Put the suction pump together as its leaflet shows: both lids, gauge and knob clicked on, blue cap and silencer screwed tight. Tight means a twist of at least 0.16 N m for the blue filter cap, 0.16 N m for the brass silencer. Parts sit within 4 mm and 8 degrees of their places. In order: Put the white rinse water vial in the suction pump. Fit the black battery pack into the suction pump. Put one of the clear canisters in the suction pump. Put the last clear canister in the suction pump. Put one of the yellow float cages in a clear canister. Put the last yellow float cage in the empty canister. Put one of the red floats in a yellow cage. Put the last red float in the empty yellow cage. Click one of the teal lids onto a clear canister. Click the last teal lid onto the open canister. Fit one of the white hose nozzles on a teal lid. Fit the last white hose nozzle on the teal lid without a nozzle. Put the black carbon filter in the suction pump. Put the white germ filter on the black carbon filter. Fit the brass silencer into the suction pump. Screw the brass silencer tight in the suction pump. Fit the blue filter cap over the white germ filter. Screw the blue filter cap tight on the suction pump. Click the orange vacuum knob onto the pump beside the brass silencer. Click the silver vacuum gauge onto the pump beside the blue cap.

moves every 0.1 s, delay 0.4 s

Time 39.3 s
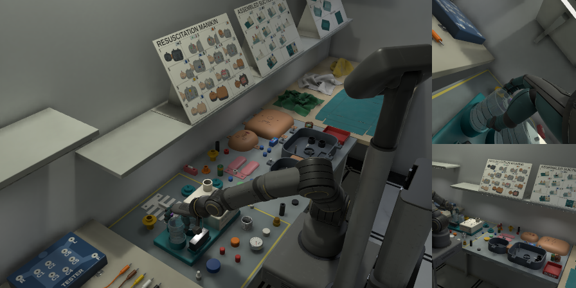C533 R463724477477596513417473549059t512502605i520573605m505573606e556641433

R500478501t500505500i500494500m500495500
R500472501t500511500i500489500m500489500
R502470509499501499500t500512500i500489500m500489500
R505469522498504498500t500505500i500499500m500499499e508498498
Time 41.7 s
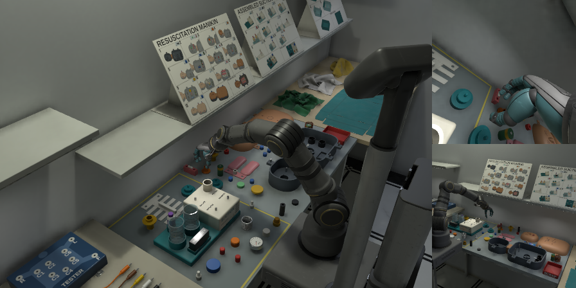C533 R485720560493600506435491576039t512514604i520565605m505565605e541643480

R511518570497510497500
R510518566498510497500
R508517555498508497500
R506514540
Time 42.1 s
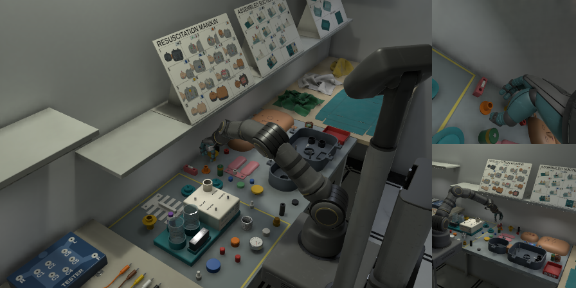C533 R489727582496600503442495581039t512514604i520565605m505565605e535657495

R504510525
hold
hold
hold
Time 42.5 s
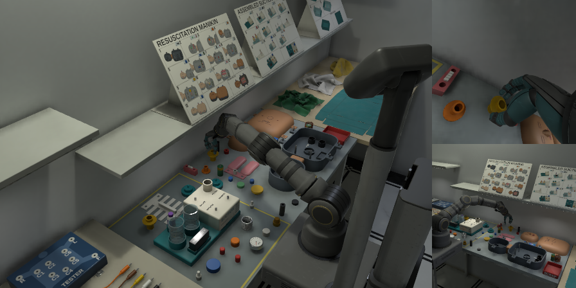C533 R492733602500600500450500586039t512514604i520565605m505565605e537675511

hold
hold
R499504500
R500508500501501501500
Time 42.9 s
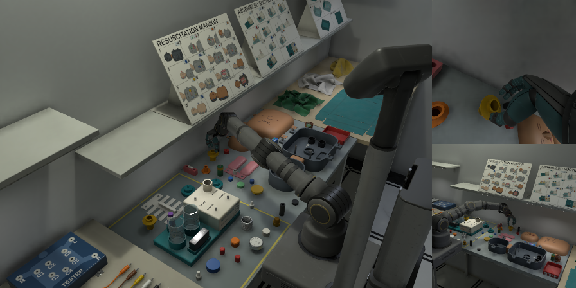C533 R493735607501600500451501587039t512514604i520565605m505565605e539679514

R500510500
R500509500t500503500i500497500m500497500
R500507500t500505500i500495500m500495500
R500506500i500495500
Rt500504500i500495500m500495500
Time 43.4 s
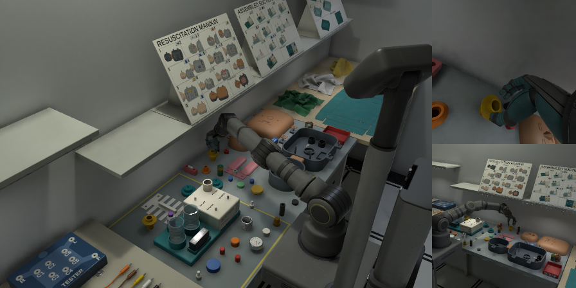C533 R493737607500600500451500587039t512514604i520565605m505565605e539680514

Rt500504500i500495500m500495500
Rt500504500i500495500m500495500
Rt500504500i500495500m500495500
Rt500504500i500495500m500495500
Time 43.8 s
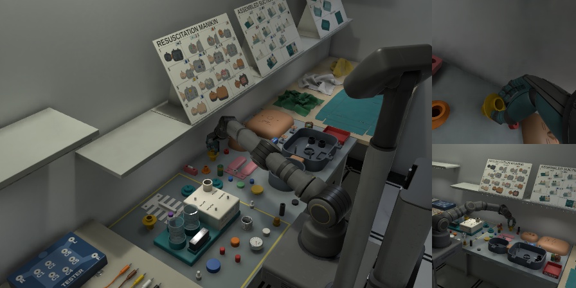C533 R493739607500600500451499587029t513518604i520560605m505560605e538680514

Rt500501500i500499500m501500500
Rt501506499i499497499m500498499
R500500500t501512497i499495498m500496498
Rt501515496i499493498m500494497
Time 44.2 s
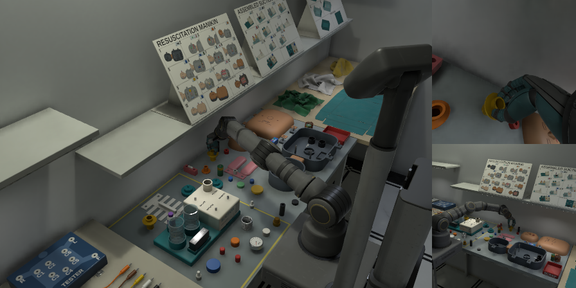C533 R493739607500600501451499587022t513520605i520555606m505554606e538680514

hold
Ri499492498m500493498
hold
hold
